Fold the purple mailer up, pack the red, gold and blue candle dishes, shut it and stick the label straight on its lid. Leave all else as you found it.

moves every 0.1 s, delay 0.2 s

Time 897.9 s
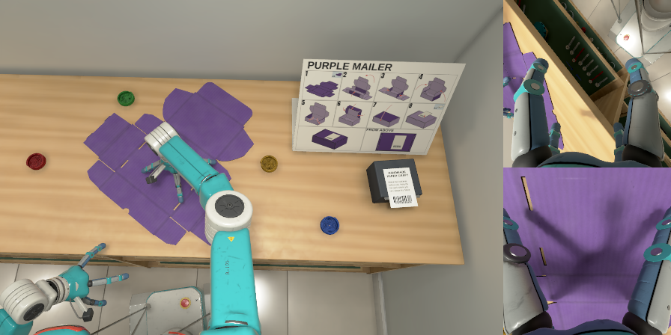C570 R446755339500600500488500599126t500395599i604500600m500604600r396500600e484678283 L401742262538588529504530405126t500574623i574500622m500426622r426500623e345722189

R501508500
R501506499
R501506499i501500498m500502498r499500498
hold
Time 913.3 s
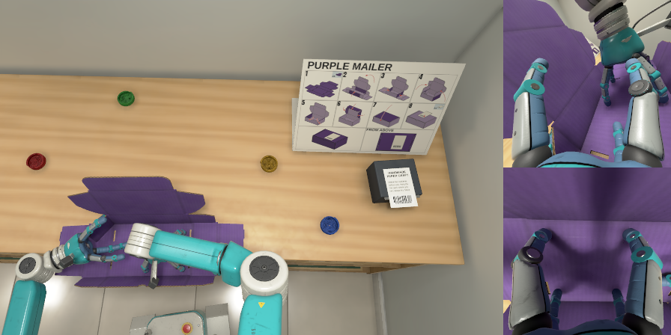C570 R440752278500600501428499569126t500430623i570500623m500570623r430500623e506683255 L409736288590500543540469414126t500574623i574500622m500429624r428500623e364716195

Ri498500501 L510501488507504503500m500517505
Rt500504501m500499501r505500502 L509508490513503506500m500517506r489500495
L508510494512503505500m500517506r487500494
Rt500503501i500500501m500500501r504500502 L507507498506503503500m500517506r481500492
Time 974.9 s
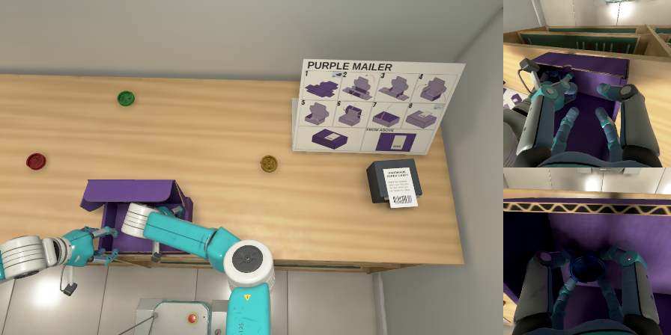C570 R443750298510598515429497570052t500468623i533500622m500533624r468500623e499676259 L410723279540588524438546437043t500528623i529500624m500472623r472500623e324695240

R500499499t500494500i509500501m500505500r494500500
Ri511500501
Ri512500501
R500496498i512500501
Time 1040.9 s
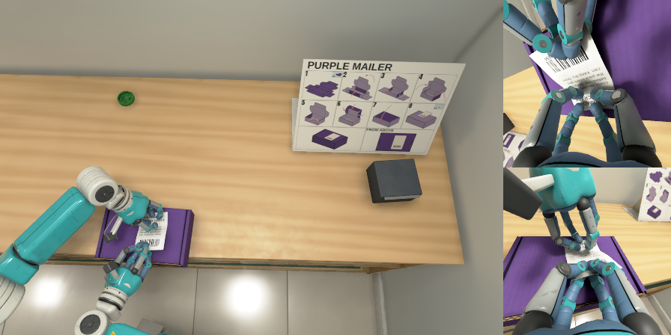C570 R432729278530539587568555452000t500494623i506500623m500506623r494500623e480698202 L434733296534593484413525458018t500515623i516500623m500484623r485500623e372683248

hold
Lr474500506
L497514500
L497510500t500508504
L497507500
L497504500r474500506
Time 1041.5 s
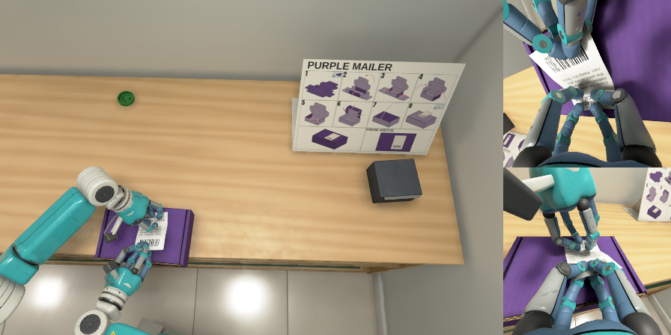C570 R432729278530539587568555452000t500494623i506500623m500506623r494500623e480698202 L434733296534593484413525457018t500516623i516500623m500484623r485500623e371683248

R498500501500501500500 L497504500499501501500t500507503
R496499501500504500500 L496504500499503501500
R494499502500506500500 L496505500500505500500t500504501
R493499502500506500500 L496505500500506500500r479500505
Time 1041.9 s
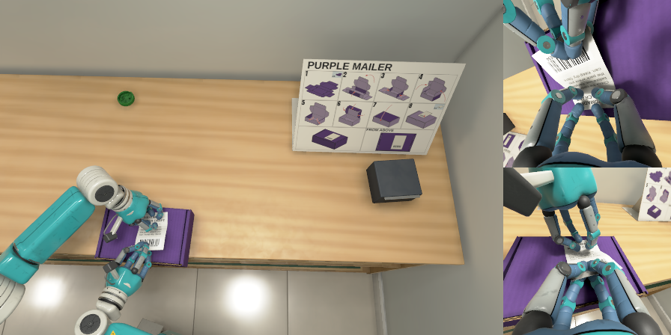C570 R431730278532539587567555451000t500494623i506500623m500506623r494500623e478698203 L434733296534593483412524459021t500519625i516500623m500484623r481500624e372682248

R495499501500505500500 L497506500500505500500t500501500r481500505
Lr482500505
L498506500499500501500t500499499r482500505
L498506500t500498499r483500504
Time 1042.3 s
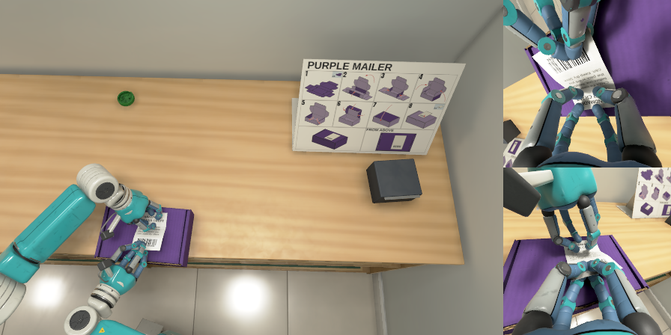C570 R430729279539539584563555445000t500494623i506500623m500506623r494500623e473697202 L434732296533593481409525466023t500520625i516500623m500484623r480500625e373681248

Lt500497499r483500504
Lt500497499r484500504
hold
Lr485500504
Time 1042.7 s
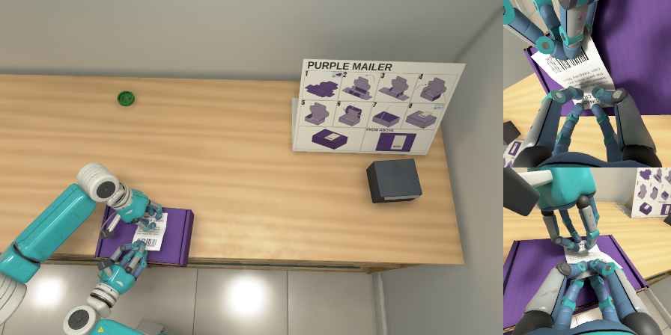C570 R430729279539539584563555445000t500494623i506500623m500506623r494500623e473697202 L434733296532593481409524466020t500517624i516500623m500484623r481500624e374680248

R498499500500502500500 L498505499499501500500
R497499500500504500500 L498505499499503500500r486500504
R497499501 L498505499499504500500
R499499501500502500500 L499505499500504501500r487500504
hold
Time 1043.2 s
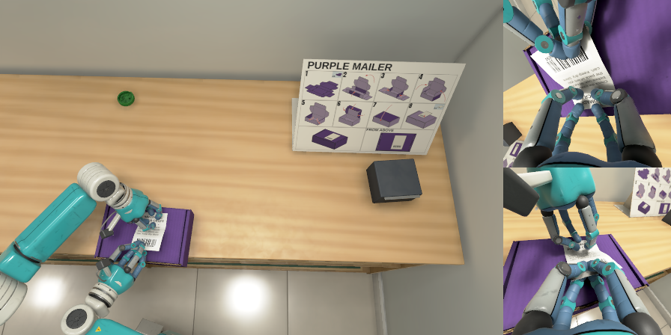C570 R429730279541539582561555443000t500494623i506500623m500506623r494500623e470697202 L434733297532593480408525469019t500516623i516500623m500484623r482500624e375678248

L499505498499501500500r487500504
Lr488500504
hold
Lr489500504
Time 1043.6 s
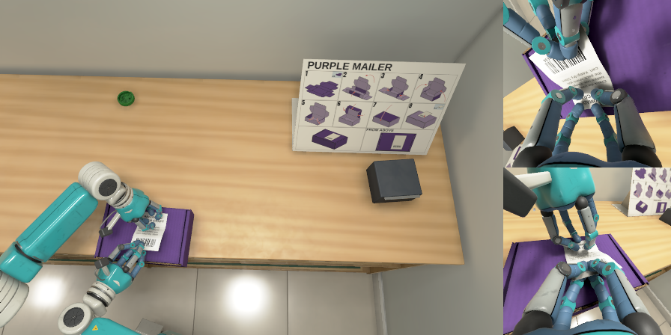C570 R429729279542539582561555442000t500494623i506500623m500506623r494500623e469697202 L434733297531593479407525472019t500516623i516500623m500484623r482500624e377677248

R501500500500499500500 L499506499
R502500501500497500500t500513492i482500488m500481488r520500486 L499507499
R501499502500496500500t500504497i493500496m500493496r507500496 L499508498r489500504
R499498502500496500500t500499500i501500500m500501500r499500500 L499509498
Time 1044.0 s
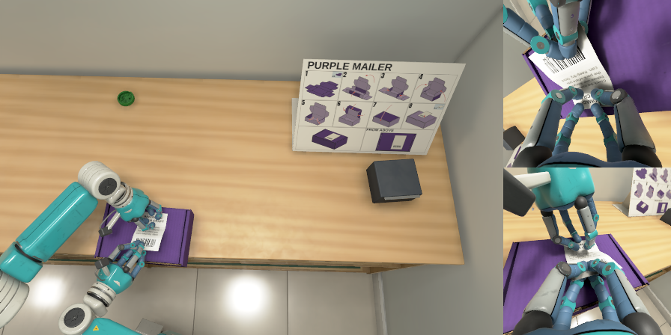C570 R429729279540539583562555444000t500494623i506500623m500506623r494500623e471697202 L434733297531593479407525472019t500516623i516500623m500484623r483500623e378676248

R498498503500496500500t500498500i502500500m500502500r498500500
R497499503500497500500t500497500i503500500m500503500r497500500 Lr488500505
R497499501500498500500t500496500i504500500m500503500r496500500 L499509498
Rt500494500i506500500m500506500r492500500
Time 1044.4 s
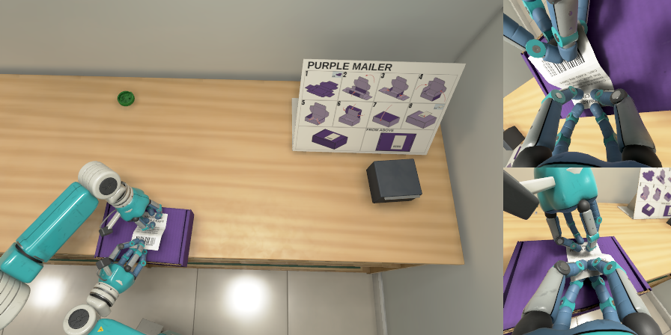C570 R428729280536539585565555447006t500491623i509500623m500510623r493500623e473697203 L434733297531593479407525472019t500516623i516500623m500484623r484500623e378676248

Rt500495500m500504500r490500500
R498499501t500497500i503500500r490500501
Rr491500501
Rr492500502
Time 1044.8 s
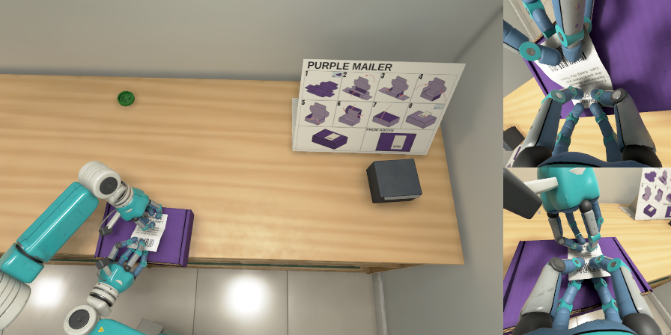C570 R428729280536539585565555448015t500486623i514500623m500514623r488500621e473697203 L433733297531593479407525472019t500516623i516500623m500484623r485500623e379675247

Lt500499500
Rm500500499 Lr486500505
Rr502500501
R502499500r504500500
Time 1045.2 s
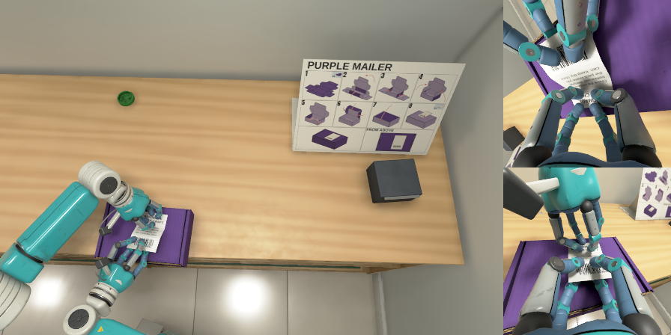C570 R428729280535539585565555448018t500485623i514500623m500516624r481500623e473697203 L433733297531593479407525472019t500516623i516500623m500484623r485500623e379675247

R506500500500498500500m500497499
R509500499
R510500499r502500500 Lr485500505
R507499499r501500500
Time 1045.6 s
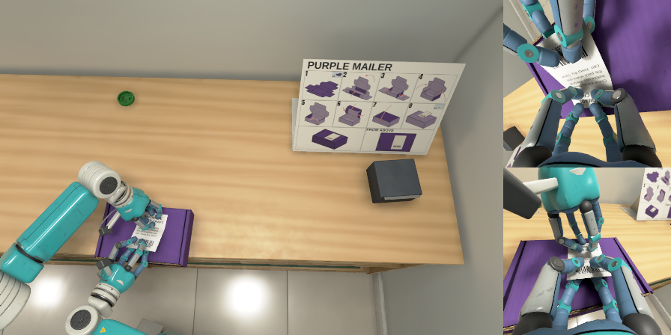C570 R430729280533538586566555449014t500485623i514500623m500512622r485500623e476697203 L434733297531593479407525472018t500516623i516500623m500484623r485500623e379675247

Rm500502501
R501499500m500502501
Rm500502500 Lt500503502r483500506
Rm500502500 Lr482500506
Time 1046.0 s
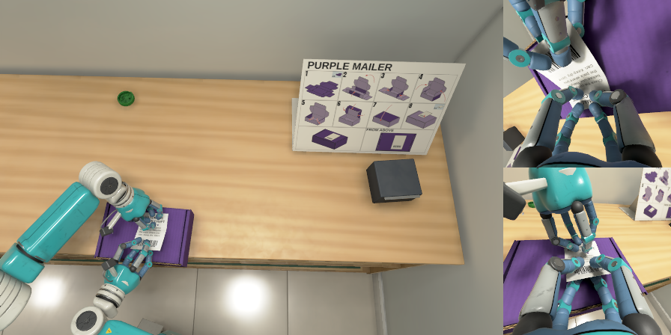C570 R431729279534538586566555449014t500485623i514500623m500513623r485500623e478697203 L434734297531593479407525472016t500513622i516500623m500484623r487500622e379675247

Rm500502500 Lt500504502r481500506
Rm500502501
R500499499m500502501 Lt500505502r480500506
Lt500506502
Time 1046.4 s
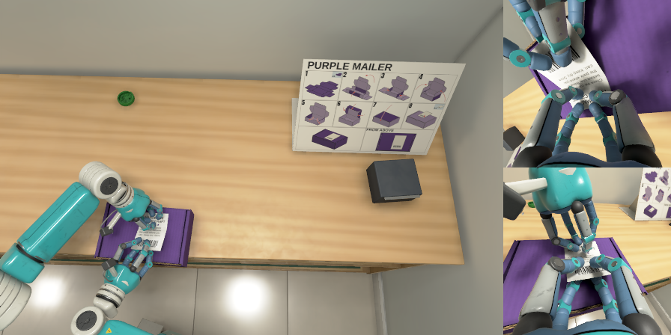C570 R431729279534538586566555449015t500485623i514500623m500514622r485500623e478697203 L434734297531593479407525472016t500513622i516500623m500484623r486500622e379675247

Lr479500506
Lt500507503
Lr478500506
R500499500m500499500 Lt500507503
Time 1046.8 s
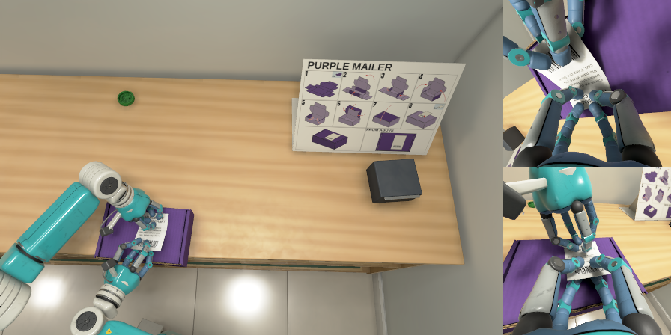C570 R432729279534538586566555449016t500485623i514500623m500515623r485500623e478697203 L434734297531593479407525472016t500514622i516500623m500484623r486500622e379675247

R500499499 Lr478500506
R499499498 Lt500508503r477500506
R499499497
R499500496e502505497 Lt500509503r476500506
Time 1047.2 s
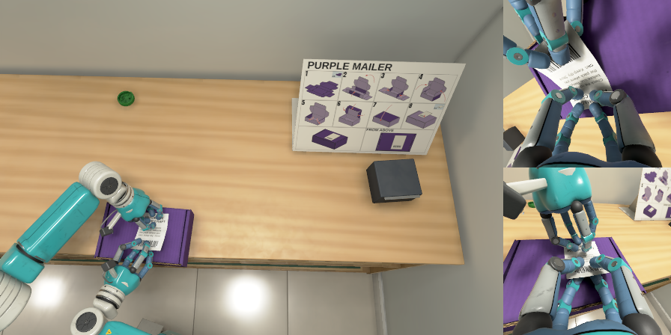C570 R431729278534538586566555449016t500485623i514500623m500514623r485500623e478697203 L434733297531593479407525472017t500514622i516500623m500484623r486500622e379675247

R500500496
R500499496 Lr476500506
R500499496 Lt500509503r476500506
R500500495
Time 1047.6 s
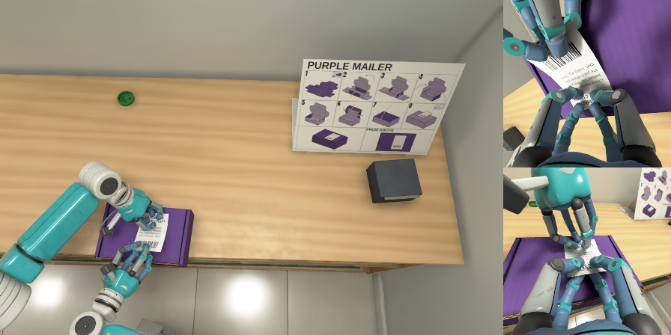C570 R431728276534538586566555449016t500485623i514500623m500514623r485500623e479699202 L434733297531592478407525472018t500515623i516500623m500484623r485500623e379675247

R501500495 Lt500509504r475500506
R501500495
R500500495
R500499495 Lr475500506
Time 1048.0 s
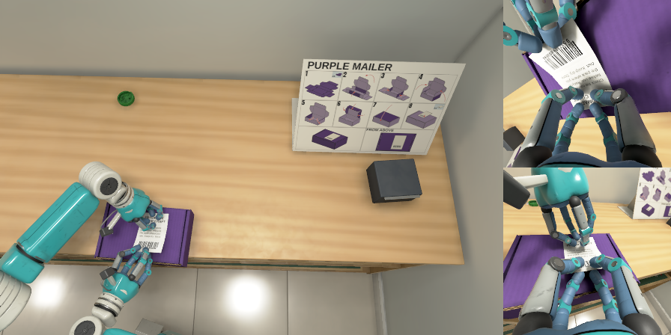C570 R431729274534538586566555449016t500485623i514500623m500514623r485500623e480699202 L434733297531592478407525472018t500516623i516500623m500484623r485500623e379675247

R500499497
hold
hold
R500501490500495500500 Lt500509503
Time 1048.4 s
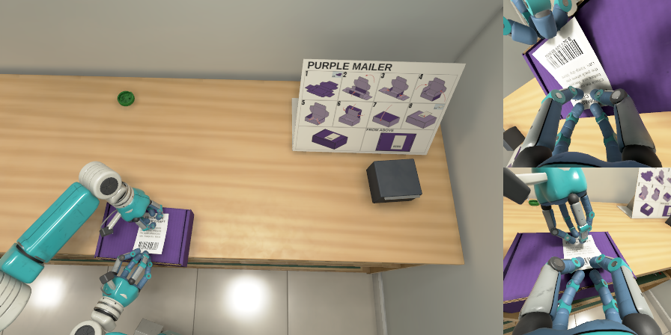C570 R432729272534538586566555449016t500485623i514500623m500514623r485500623e480700201 L434733297531593478407525472018t500516623i516500623m500484623r484500623e379675247

R501503480500490500500t500497500i504500500m500504500r497500500
R504511478499487500500
R503520481499486500500i503500500 Lr475500506
R503526487500487500500
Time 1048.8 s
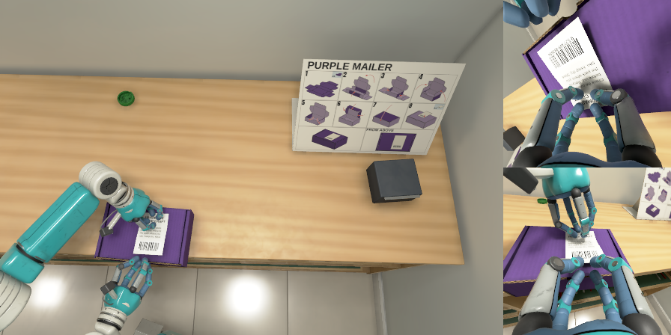C570 R432731266523538589572555458020t500483623i517500623m500516623r484500623e489701199 L434733297531593478407525472019t500516623i516500623m500484623r484500623e379675247

R503529494500489500500
R502525501500491500500 L497508499
R501518505499493500500 L497507499
R501510507499496500500 L497506498
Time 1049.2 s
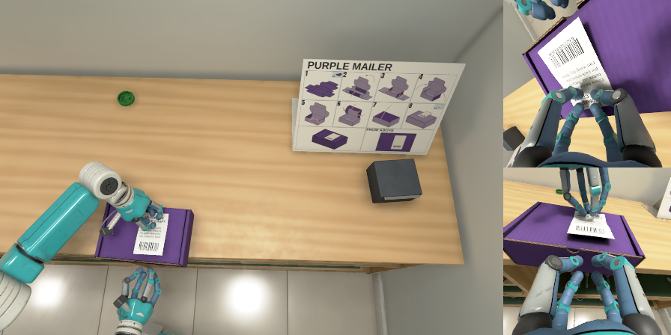C570 R432742262507538592578555471022t500482623i518500623m500518623r483500623e496704196 L434733297531593479407525472019t500516623i516500623m500484623r484500623e379676248

R501504506 L497506497
R500500504 L498506494
L498507490t500505502
R500499501 L498508486t500503501r480500505
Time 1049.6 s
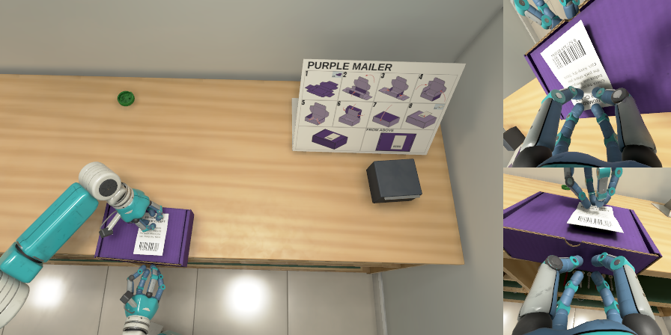C570 R433745265504538592579555474022t500482623i518500623m500518623r482500623e497704196 L434732295531593479407525472024t500521625i516500623m500484623r479500625e375679248

L497509484t500499500r484500504
L497511487t500494498r489500504
Lt500493498r495500503
Lt500495498r499500502
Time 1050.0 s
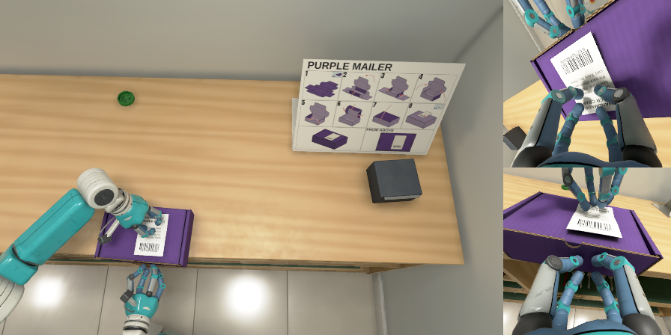C570 R433745265504538592579555474022t500482623i518500623m500518623r482500623e497704196 L434731292532593481407526473022t500520625i516500623m500484623r470500627e369686248

Lr502500502
L497512494r504500501
L498506495r505500500
L499499498r503500500
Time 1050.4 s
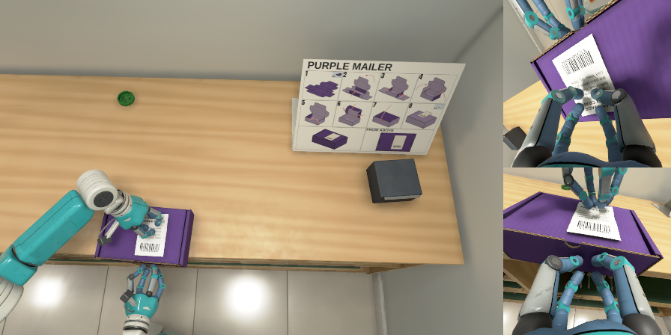C570 R433745265504539592579555474022t500482623i518500623m500518623r482500623e497704196 L434732292531593481407526473019t500516623i516500623m500484623r478500626e369686248

L500492498499500500500r502500500
L501488495501500500500r503500499e493498502
L500492492502499500500r504500498
L500498489503499500500r504500497
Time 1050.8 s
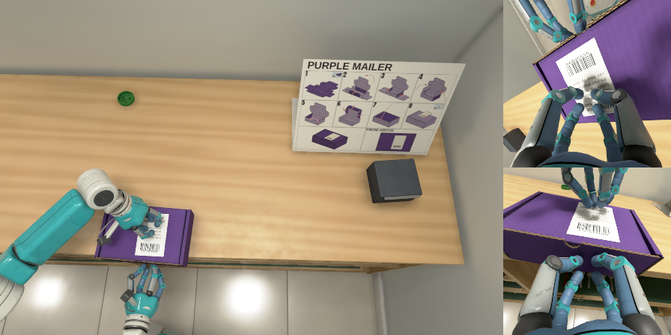C570 R433745265504539592579555473022t500482623i518500623m500518623r482500623e497704196 L434729290531593480407525473019t500516623i516500623m500484623r480500626e368685249

L499506491502500500500
L499511495
L500512498
L500510499
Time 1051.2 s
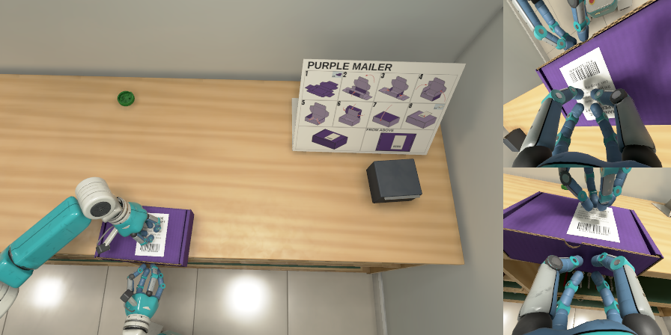C570 R433745265504539592579555473022t500482623i518500623m500518623r482500623e497704196 L434732288531594483407525473019t500516623i516500623m500484623r484500623e364689248

L500506499
hold
L501505500500500500500r499500501
hold
L501504500t500502502
L501498499t500503502r498500502
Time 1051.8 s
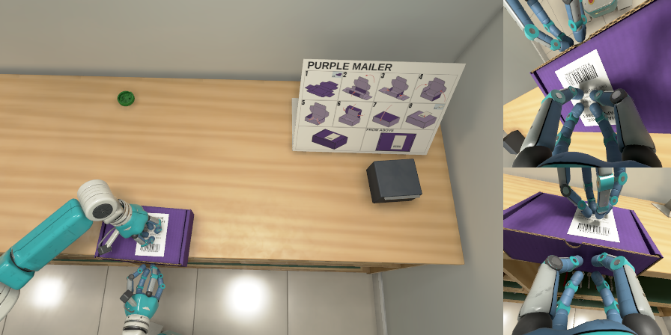C570 R432745265504538592579555474022t500482623i518500623m500518623r482500623e496704196 L434734288531594483407526473017t500514622i516500623m500484623r485500622e365690247

L501493497
L500489491
L499487485t500500499r500500499
L499492481t500499499
L500498480
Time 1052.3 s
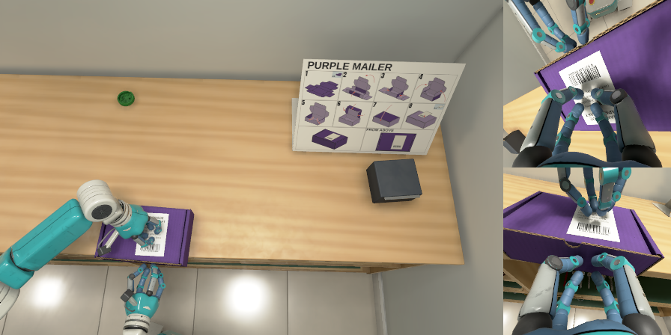C570 R433745265504539592579555473022t500482623i518500623m500518623r482500623e496704196 L434731285531594483407526473020t500517624i516500623m500484623r483500624e362691247

L500504485
L500509492
L500511497
L500511499
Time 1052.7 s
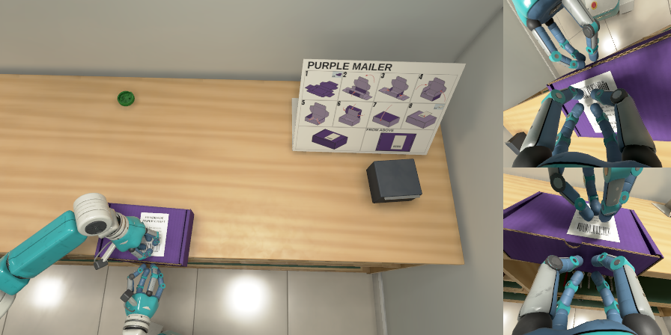C570 R433745265504539592579555473022t500482623i518500623m500518623r482500623e496704196 L434732278531594483407526473019t500516623i516500623m500484623r484500623e359696246

hold
L500504499
Lr499500501
Lt500503502r499500502
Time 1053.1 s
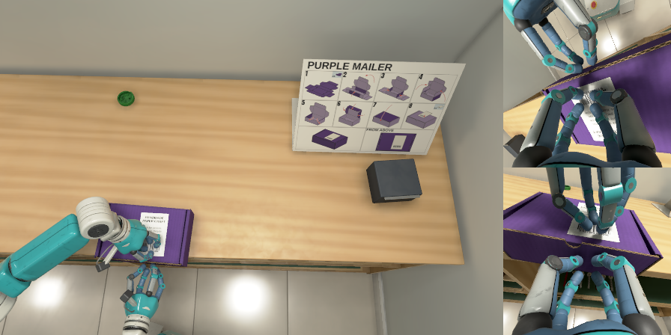C570 R433745265504539592579555473022t500482623i518500623m500518623r482500623e496704196 L434734278531594483407526473017t500514622i516500623m500484623r486500622e359697245

Lr498500502
L500506499
L500508499t500504503r497500502
Lr496500502
L501507499t500505503
L501501500t500506503
L500494500r495500502
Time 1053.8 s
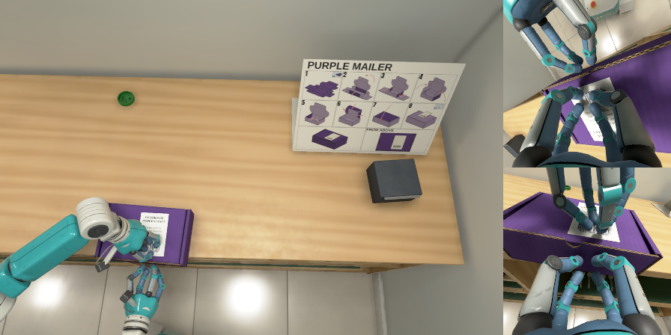C570 R432745265504538592579555474022t500482623i518500623m500518623r482500623e496704196 L434734278531594483407526473016t500513622i516500623m500484623r486500622e359697245

L498483501t500507503r495500502
L493473503t500507501i503500500m500496500r495500500
L484467506501500499500t500502499i504500500r497500499
L475465510502500499500t500499498r499500499
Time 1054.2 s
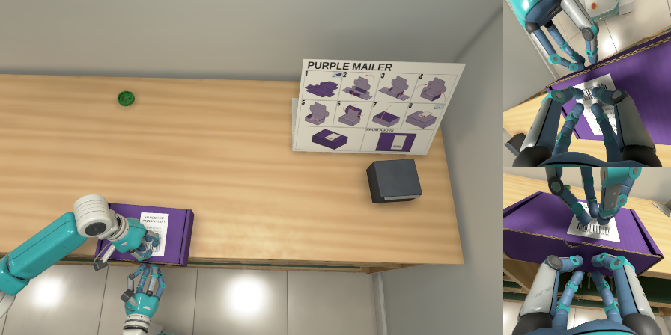C570 R433745265504539592579555473022t500482623i518500623m500518623r482500623e496704196 L432728279531594483407526473024t500520625i516500623m500484623r481500624e359694247

L466466513503500500500t500503498i506500500m500494500r496500499
L463470513t500503499r496500500e471486508
L475482507501500500500e479489506
Lt500501500
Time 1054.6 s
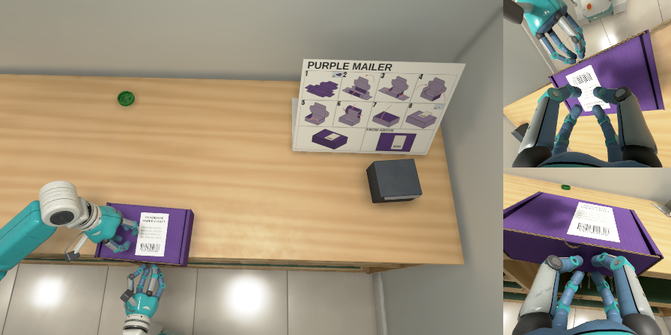C570 R433745265504539592579555473022t500482623i518500623m500518623r482500623e497704196 L419714284531594486407527474032t500523623i522500623m500478623r478500623e348689250

L500499499
hold
L498498500t500504500i505500500m500496500r495500500
R500498501 L489495501e489495502
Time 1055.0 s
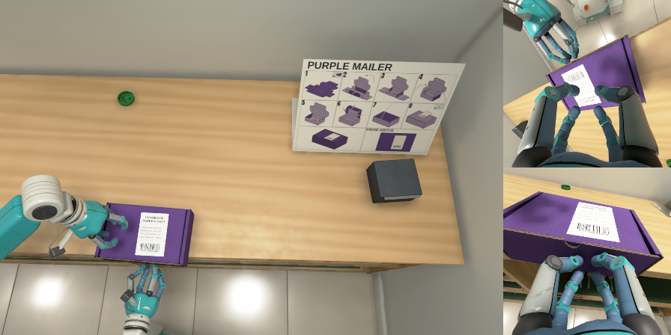C570 R433745265504539592579555473022t500482623i518500623m500518623r482500623e497704196 L417713285531594486407527474034t500524623i524500623m500476623r476500623e346688251

R500498504 L480491503t500504500m500496500e479491503
R500498508 L474490504t500506500i506500500m500494500r494500500e477492502
R500498511 L473491503t500504500i504500500r496500500e477493500
R501498513 L475492502t500507500i508500500m500492500r492500500e478494499
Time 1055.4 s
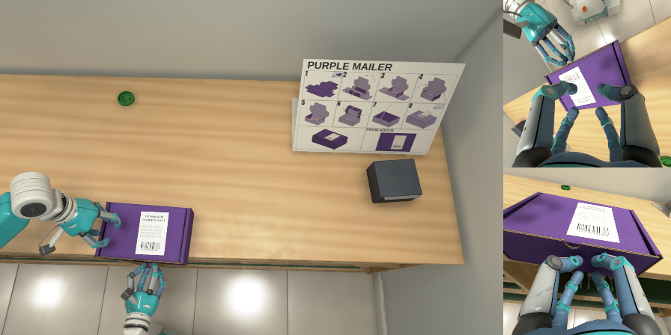C570 R433745267504539592579555473022t500482623i517500623m500518623r482500623e496703196 L410710287531594486407527474044t500529623i529500623m500472623r471500623e339685252

R501498514i501500501 L477493502t500503500i504500500m500496500r496500500
R501499512 L482494502t500508500i508500500m500492500r492500500
R500498510 L487495501i506500500r494500500e488495499
R500499505 L493497499e492495500
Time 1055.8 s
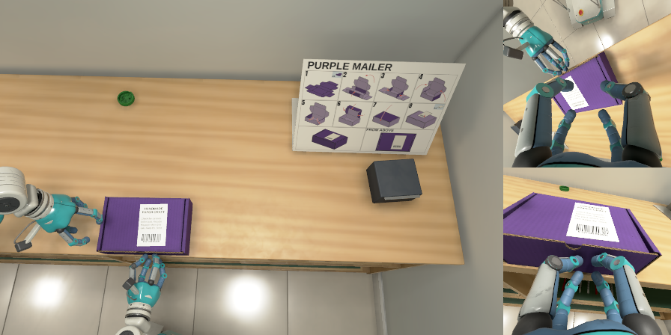C570 R433745273504539592579555474022t500482623i518500623m500518623r482500623e495702198 L400708288531594486407527474057t500535623i535500623m500465623r465500623e331683251

Lm500497500
hold
hold
hold
hold
